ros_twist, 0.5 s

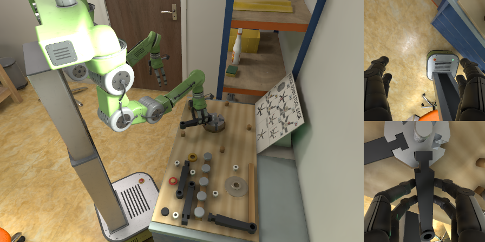R 495 -116 90, -2 -18 -98, -8 -98 18, 25, tips 18 -20 146, 18 21 146, -18 20 145, -18 -19 146. L 427 275 163, 0 0 -100, 0 -100 0, 126, tips 18 74 147, 18 -74 147, -18 -74 147, -18 74 147. Base. Camera -27 -899 991, 33 64 -70, 88 -48 -2

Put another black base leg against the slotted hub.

right_twist: {linear: {x: 0.000, y: 0.001, z: -0.021}, angular: {x: 0.00, y: -0.01, z: 0.00}}
right_gripper: {position: 0.010}
right_thumb: {thumb_x: 0.000, thumb_y: 0.000, thumb_z: 0.000}
right_index: {index_x: 0.000, index_y: 0.000, index_z: 0.000}
right_middle: {middle_x: 0.000, middle_y: 0.000, middle_z: 0.000}
right_ring: {ring_x: 0.000, ring_y: 0.000, ring_z: 0.000}
left_twist: {linear: {x: 0.000, y: 0.000, z: 0.000}, angular: {x: 0.00, y: 0.00, z: 0.00}}
left_gripper: {position: 0.126}
left_thumb: {thumb_x: 0.000, thumb_y: 0.000, thumb_z: 0.000}
left_index: {index_x: 0.000, index_y: 0.000, index_z: 0.000}
left_middle: {middle_x: 0.000, middle_y: 0.000, middle_z: 0.000}
left_ring: {ring_x: 0.000, ring_y: 0.000, ring_z: 0.000}
cmd_vel: {linear: {x: 0.000, y: 0.000}, angular: {z: 0.000}}
